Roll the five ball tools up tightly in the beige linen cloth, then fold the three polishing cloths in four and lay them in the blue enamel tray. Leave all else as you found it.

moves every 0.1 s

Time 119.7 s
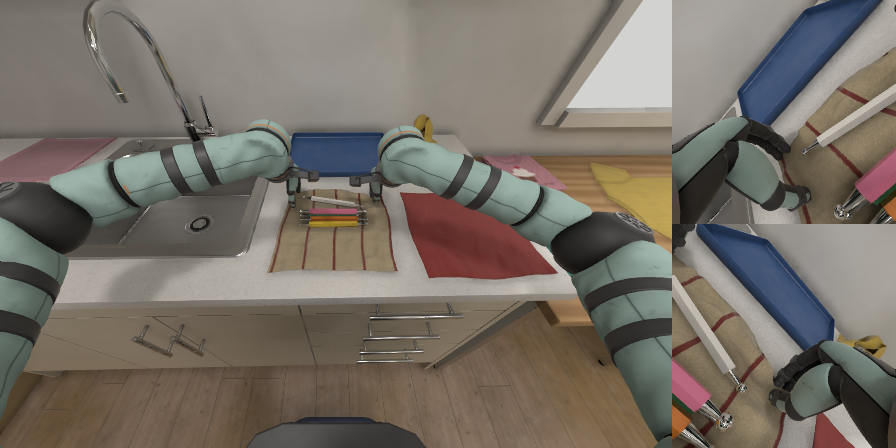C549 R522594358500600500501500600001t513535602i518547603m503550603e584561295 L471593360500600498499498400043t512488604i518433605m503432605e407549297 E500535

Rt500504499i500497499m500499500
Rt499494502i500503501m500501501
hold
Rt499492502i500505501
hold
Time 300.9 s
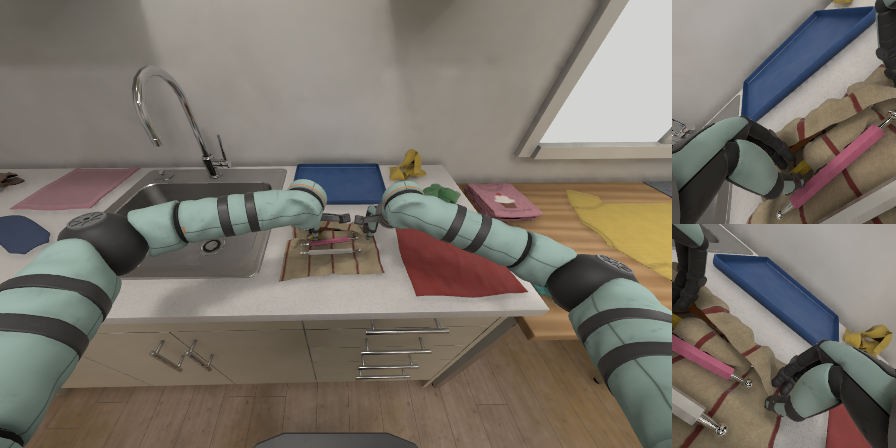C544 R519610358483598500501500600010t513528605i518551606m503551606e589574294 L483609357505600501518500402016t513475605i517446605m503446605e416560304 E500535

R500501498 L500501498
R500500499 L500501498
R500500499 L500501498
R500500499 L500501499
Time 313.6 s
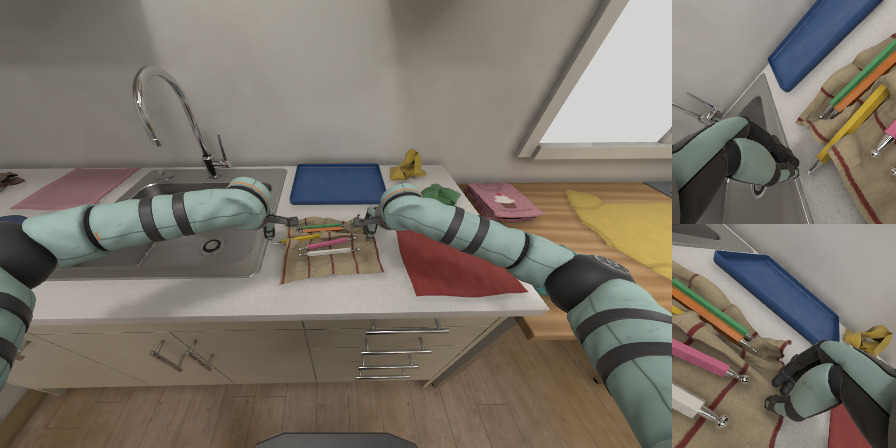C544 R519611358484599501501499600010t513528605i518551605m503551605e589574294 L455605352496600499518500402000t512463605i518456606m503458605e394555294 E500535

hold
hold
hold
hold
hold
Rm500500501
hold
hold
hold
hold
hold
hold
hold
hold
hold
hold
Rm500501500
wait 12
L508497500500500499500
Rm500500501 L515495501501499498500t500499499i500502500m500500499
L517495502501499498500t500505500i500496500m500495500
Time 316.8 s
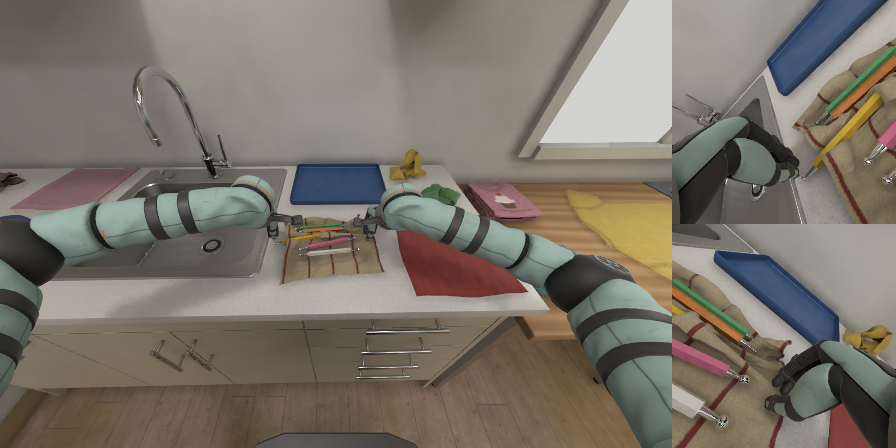C544 R519611358484599501501499600010t513528605i518551605m503551605e589574294 L457605353497600499519500402000t512463605i518456606m503458605e396555296 E500535

L517495503500499498500t500504499i500499499m500498500
L517495503501499497500t500509500i500492500m500493501
L516495502t500509500i500492499m500492500
L516498502500500499500t501506500i500492499
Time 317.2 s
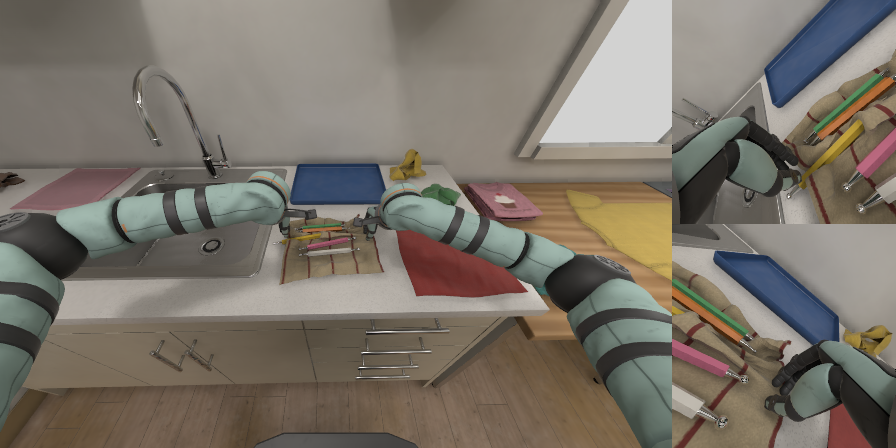C544 R519611358484599501501499600010t513528605i518551605m503550606e589574294 L465603354501600500520500402008t512471604i518451606m503451605e402555299 E500535

L516501502500500499500
L515502502
L515502502t500501500
L515502502
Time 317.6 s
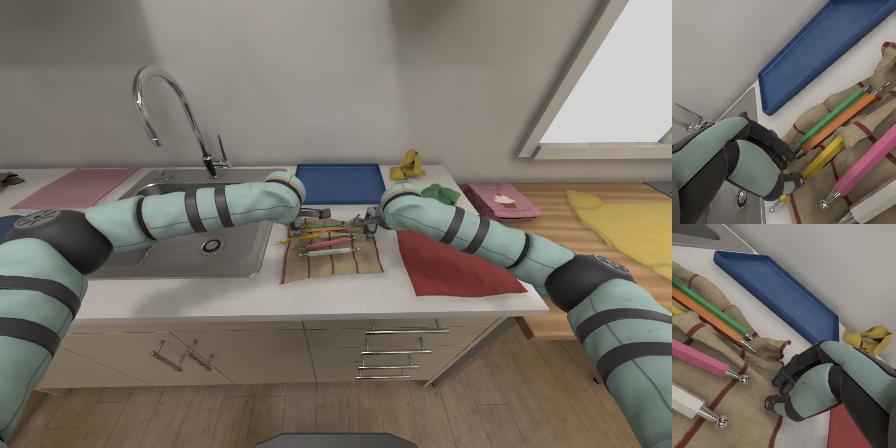C544 R519611358484599501501499600010t513528605i518551605m503550606e589574294 L472604356502600500520500402014t513474604i518447605m503447605e408557302 E500535

Rm501501500 L514502502
L509504501
Rm500501500 L503506500
L501507499
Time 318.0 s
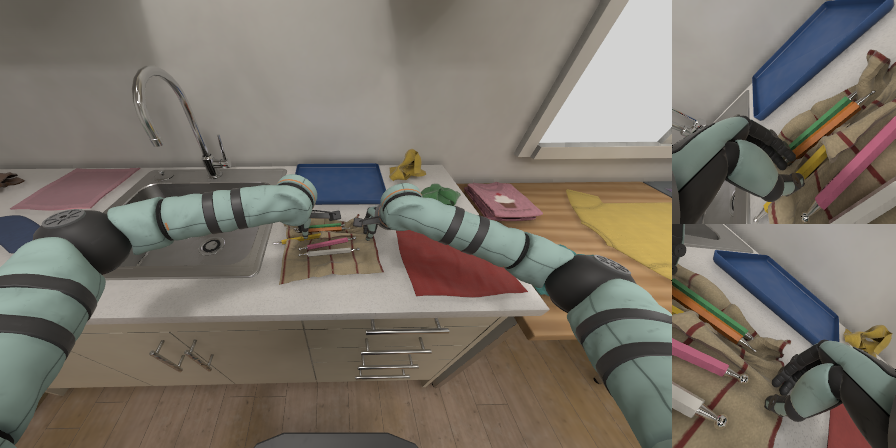C544 R519611358484599501501499600010t513528605i518551605m504550605e588574294 L476607356502600500520500402015t513475604i518447605m503447605e411558303 E500535

L501506499
L501504499
L500503499
L500502498
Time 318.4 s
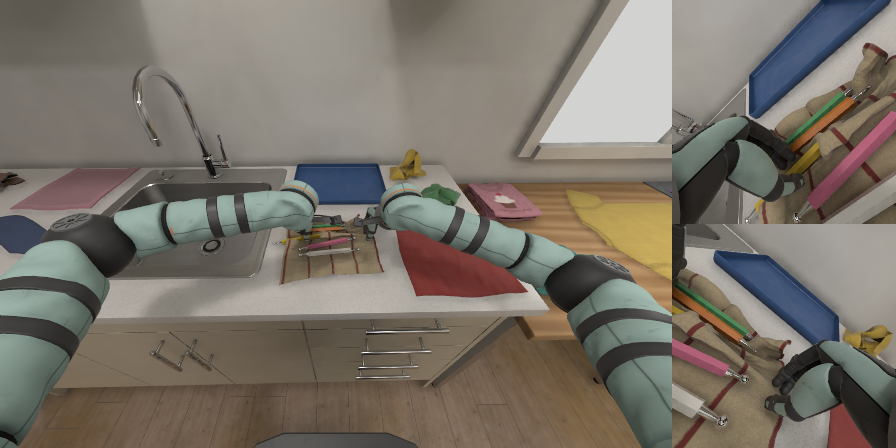C544 R519611358484599501501499600010t513528605i518551605m504551605e589574294 L477609357502600500520500402015t513475604i518447605m503447605e412560303 E500535

L500502498
L500503499
L500502499
hold
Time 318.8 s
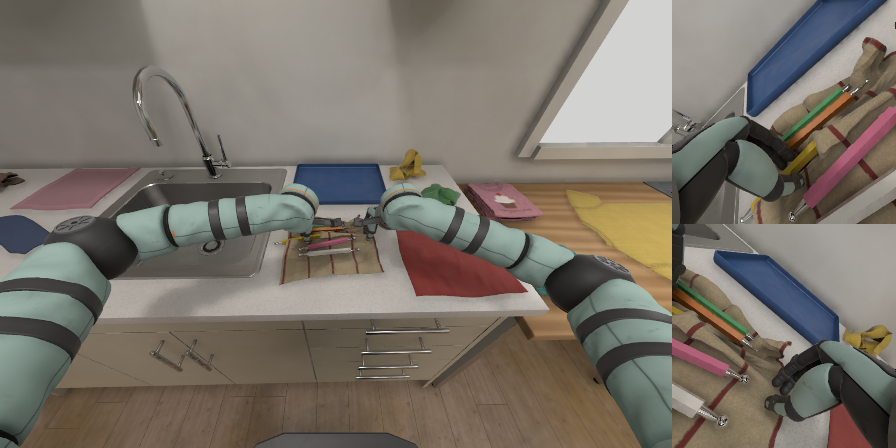C544 R519611358484599501501499600010t513528605i518551605m504551605e589574294 L477611356502600500520500402015t513475604i518447605m503447605e412561303 E500535

hold
L500499499
hold
Lm501499501
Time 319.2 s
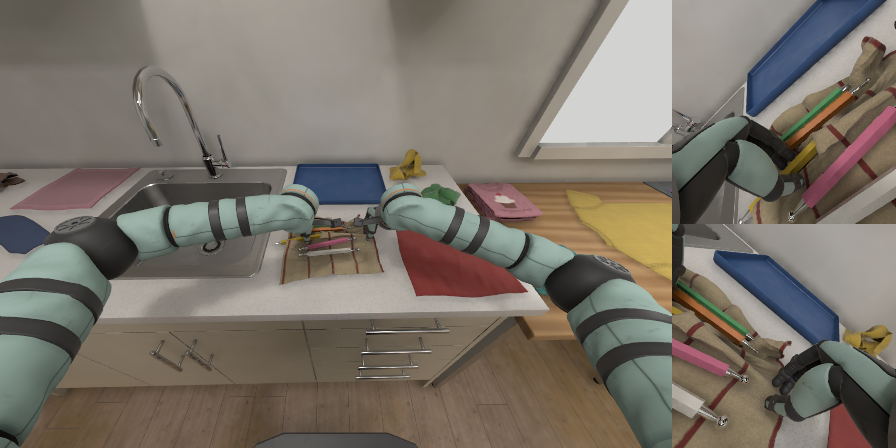C544 R519611358484599501501499600010t513528605i518551605m504551605e589574294 L477611356502600500520500402015t513475604i518447605m503447605e412561303 E500535

Rm499501501
hold
hold
hold
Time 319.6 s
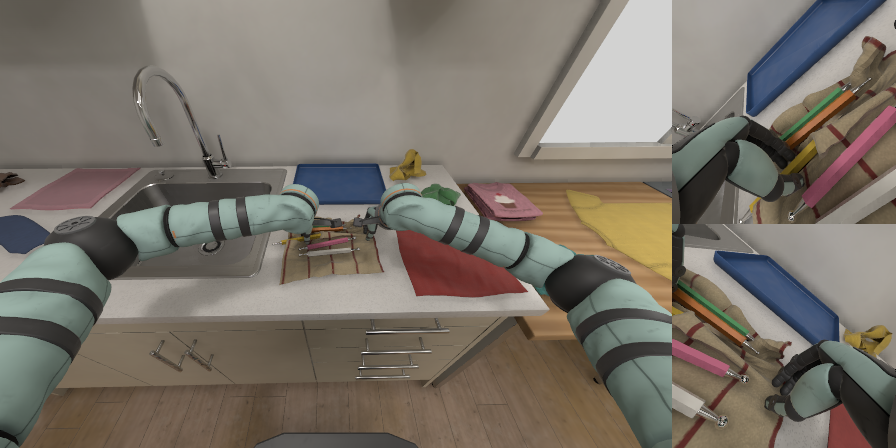C544 R519611358484599501501499600010t513528605i518551605m503551605e589574294 L477611356502600500520500402016t513475604i518447605m504446606e412561303 E500535

Rm500501500
Lm499500500
Lt500498501i500504500m499505500
Lt500497501i500505500m500506500
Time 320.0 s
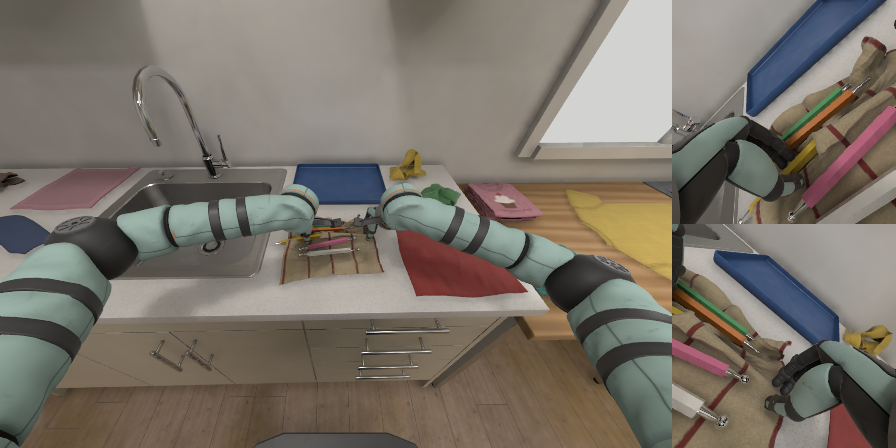C544 R519611358484599501501499600010t513528605i518551605m503551605e589574294 L477611356502600500520500402015t513474604i518447606m503447606e412561303 E500535

Lt500496500i500506500m500506499
Lt500496500i500501500m500507500
Rm501501501 Lt500496499i499503499m500503499
Lt501483495i499511496m500506497
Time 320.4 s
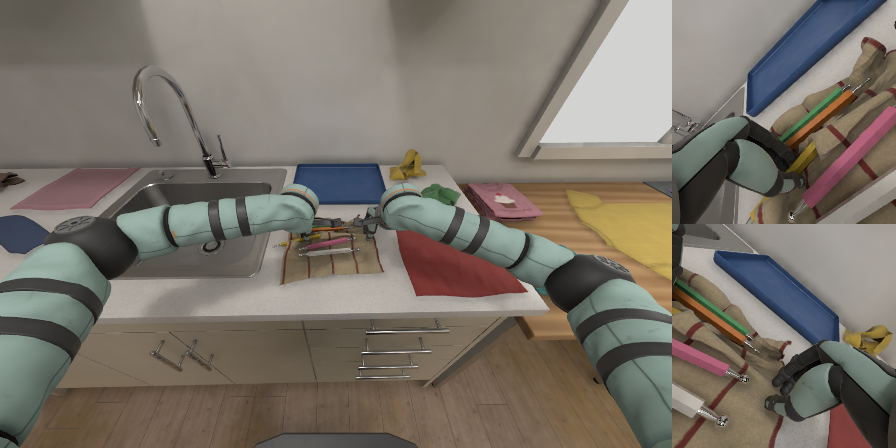C544 R519611358484599501501499600010t513528605i518551605m503551605e589574294 L477611356502600500520500402010t513474605i518450606m503452607e412561303 E500535

Lt503471488i499519492m501510494
Lt504465483i498522490m501512494
Lt504466483i500521490m501512494
hold
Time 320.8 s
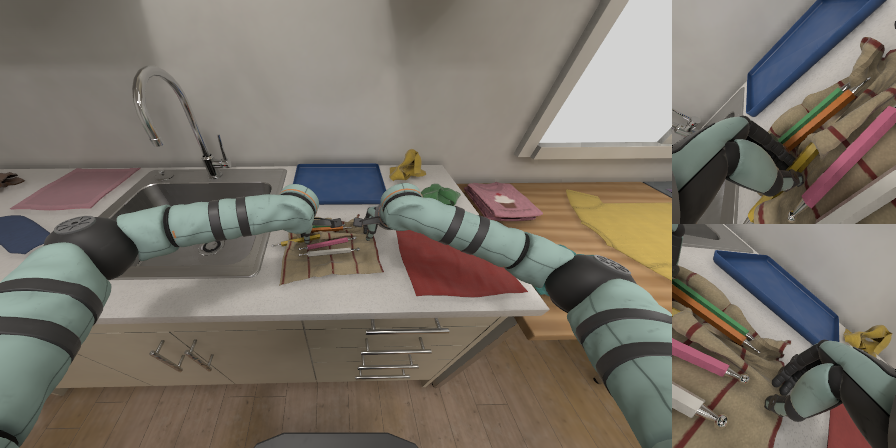C544 R519611358484599501501499600010t513528605i518551605m504551605e589574294 L477611356502600500520500402007t513472605i516453605m504453606e412561303 E500535

L499498499
L499496499i498520490
Rm499501501 L498495499t505466482m500513493
L498494499
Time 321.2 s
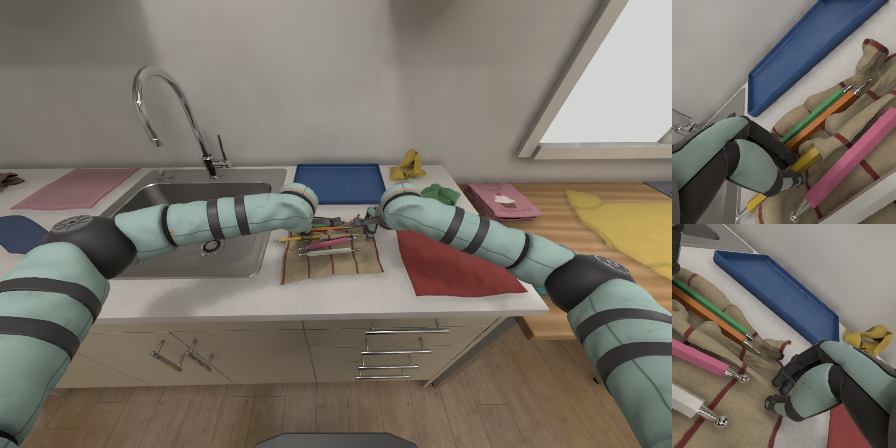C544 R519611358484599501501499600010t513528605i518551605m504551605e589574294 L476610356502600500520500402006t512472605i518454605m505452606e412560303 E500535

L498494498
Rm500501500 L496495498
Rm500501500 L495497498
L494498497
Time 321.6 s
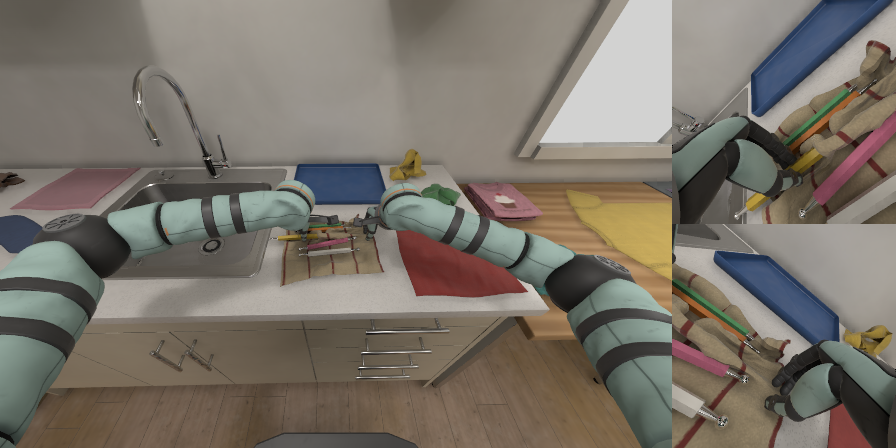C544 R519611358484599501501499600010t513528605i518551605m503551605e589574294 L475609356502600501520500402006t512472605i518454605m507452606e410560302 E500535

L494497497
L494497498
L495498498
L495498498
